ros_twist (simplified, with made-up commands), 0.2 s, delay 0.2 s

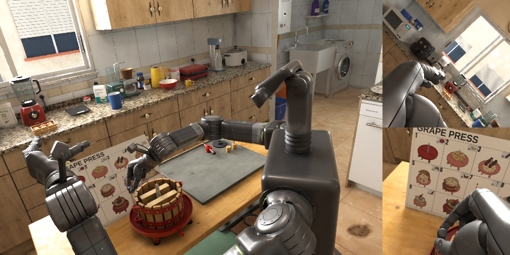R 562 34 1047, 23 44 -87, 85 -52 -4, 4, tips 15 32 124, 16 58 125, 6 45 63, -10 43 56, -22 42 51. L 543 263 1353, 36 -93 2, -92 -36 -16, 96, tips 15 12 123, 21 -106 124, 4 -106 125, -13 -107 122, -28 -104 102. Base. Camera 13 671 1622, 37 -83 -41, -93 -36 -10

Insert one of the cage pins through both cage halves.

right_twist: {linear: {x: 0.003, y: -0.004, z: -0.067}, angular: {x: 0.00, y: 0.00, z: 0.00}}
right_gripper: {position: 0.000}
right_thumb: {thumb_x: 0.000, thumb_y: 0.000, thumb_z: 0.000}
right_index: {index_x: 0.000, index_y: 0.000, index_z: 0.000}
right_middle: {middle_x: 0.000, middle_y: 0.000, middle_z: 0.000}
right_ring: {ring_x: 0.000, ring_y: 0.000, ring_z: 0.000}
right_little: {little_x: 0.000, little_y: 0.000, little_z: 0.000}
left_twist: {linear: {x: 0.000, y: 0.000, z: 0.000}, angular: {x: 0.00, y: 0.00, z: 0.00}}
left_gripper: {position: 0.096}
left_thumb: {thumb_x: 0.000, thumb_y: 0.000, thumb_z: 0.000}
left_index: {index_x: 0.000, index_y: 0.000, index_z: 0.000}
left_middle: {middle_x: 0.000, middle_y: 0.000, middle_z: 0.000}
left_ring: {ring_x: 0.000, ring_y: 0.000, ring_z: 0.000}
left_little: {little_x: 0.000, little_y: 0.000, little_z: 0.000}
cmd_vel: {linear: {x: 0.000, y: 0.000}, angular: {z: 0.00}}
